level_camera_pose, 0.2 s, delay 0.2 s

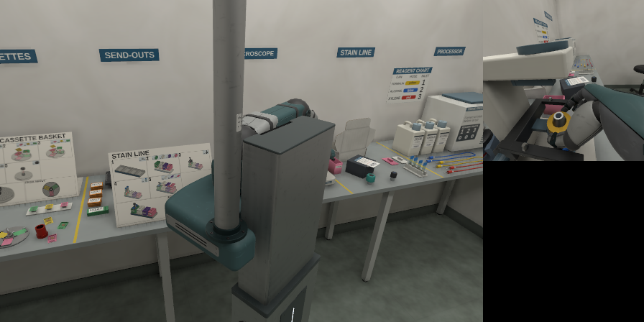R 425 664 1442, -15 67 73, 98 -1 20, 30, tips 15 16 124, 15 77 126, 7 45 63. Base. Camera 796, 1 43 90, 100 -3 0
R606666611485567573598499520030t500500500i500500500m500500500 B500500500

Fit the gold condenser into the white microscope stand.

R606666610486567573598499520046t504485499i500501500
